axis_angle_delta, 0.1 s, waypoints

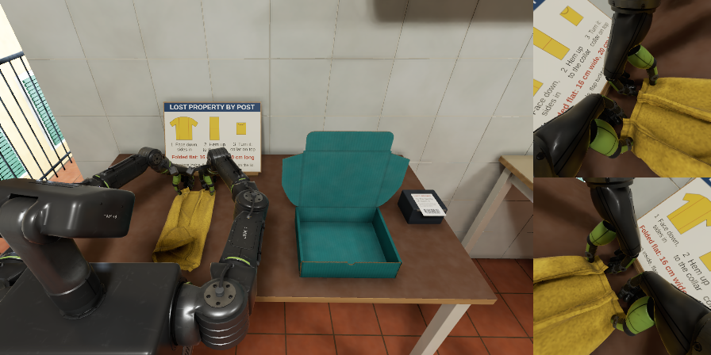R 690 -60 817, -4 -2 -100, 81 59 -5, 32, tips 15 23 125, 21 70 125, 4 71 125, -12 71 122, -28 72 109. L 690 39 818, -4 2 -100, -79 62 5, 32, tips 15 -24 125, 21 -70 126, 4 -70 126, -13 -71 122, -28 -72 109. Base. Camera -242 -306 1572, 80 1 -60, 0 -100 -1

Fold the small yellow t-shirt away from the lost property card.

right position: 0.0 0.0 -0.3; rotation: 0.66 -0.60 0.45 0.8; gripper: 3.2; thumb: 0.0 0.0 0.0; index: 0.0 -0.1 0.0; middle: 0.0 0.0 0.0; ring: 0.0 -0.1 0.0; little: 0.0 0.0 0.0
left position: 0.0 0.0 -0.2; gripper: 3.2; thumb: 0.0 -0.1 0.0; index: 0.0 0.0 0.0; middle: 0.0 0.1 0.0; ring: 0.0 0.0 0.0; little: 0.0 0.0 0.0
base: 0.0 0.0 0.0
